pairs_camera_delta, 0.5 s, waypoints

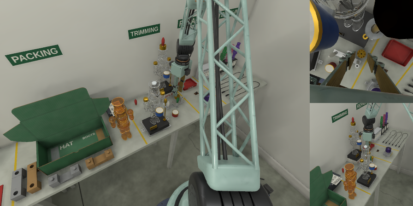R 168 -88 1113, 0 70 72, 68 -52 51, 52. Camera 1566, 0 -70 -72

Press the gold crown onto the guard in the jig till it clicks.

position x=+0 y=+24 z=+24
